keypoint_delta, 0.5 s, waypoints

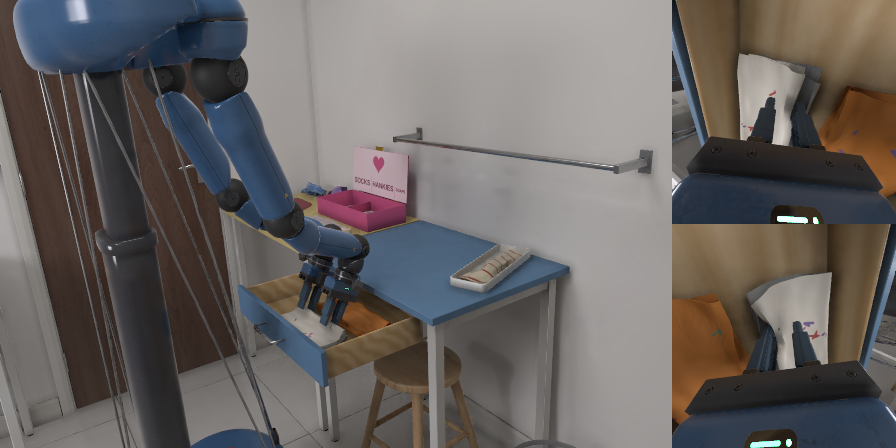R -69 707 1403, -40 88 -24, -75 -47 -46, 26. L -140 707 1521, -40 88 -24, 76 47 46, 26. Base. Camera 1431, -2 29 96, 100 7 0

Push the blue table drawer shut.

R508447504527508519523520516 L508447505526507516522519514 B500500500
